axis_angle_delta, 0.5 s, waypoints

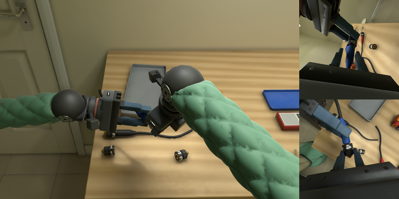R 630 -436 988, 25 23 -94, 81 -59 8, 26. L 662 -390 991, 16 -97 -17, -15 15 -98, 37. Camera 143 -489 1545, 72 12 -68, 17 -98 1

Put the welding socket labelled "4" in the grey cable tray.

right position: 0.0 0.0 0.0; rotation: 0.70 0.63 -0.33 0.3; gripper: 0.0
left position: 0.1 0.1 -0.1; rotation: -1.00 -0.08 -0.06 0.6; gripper: 4.2
